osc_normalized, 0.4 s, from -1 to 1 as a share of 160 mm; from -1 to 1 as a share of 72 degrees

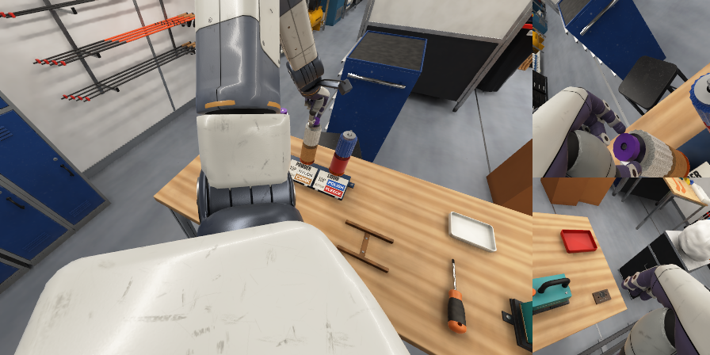R 610 -134 455, 0 0 -100, 100 0 0, 96, tips 15 -12 123, 21 106 124, 4 106 125, -13 107 122, -28 104 102. L 344 640 238, 0 0 -100, -71 -70 0, 22, tips 15 -21 124, 15 -73 125, 6 -43 74, -10 -40 66, -22 -39 59. Base. Head 79 49. Camera 65 76 648, 13 64 -76, 98 -20 0

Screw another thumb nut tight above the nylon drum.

[0.000, 0.000, 0.000, 0.000, 0.000, 0.000, -1.00, 0.000, 0.000, 0.000, 0.000, 0.000, 0.000, 0.000, 0.000, 0.000, 0.000, 0.000, 0.000, 0.000, 0.000, 0.000, -0.002, 0.001, -0.006, 0.000, 0.000, -0.053, 0.69, -0.001, -0.028, 0.000, 0.001, 0.021, 0.000, 0.000, 0.000, 0.000, 0.000, 0.000, 0.000, 0.000, 0.000, 0.000, 0.000, 0.000, 0.000, 0.000, 0.000]
